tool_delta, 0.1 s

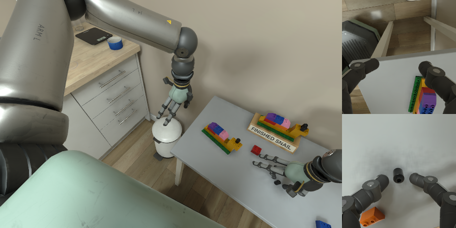R 413 595 131, -5 100 6, -64 -7 77, 27, tips 0 -23 145, 23 102 129, 0 22 146, -23 102 129. L 39 507 411, 0 100 0, 76 0 65, 53, tips 0 36 145, 23 -102 129, 0 -34 146, -23 -103 129. Base. Camera 624, 0 80 61, 100 0 0

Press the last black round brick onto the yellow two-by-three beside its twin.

R500500504500500500493t500504500i500500500m500496500r500500500 L500500500500500500501t500501500i500501501m500499500r500500500 B500500500
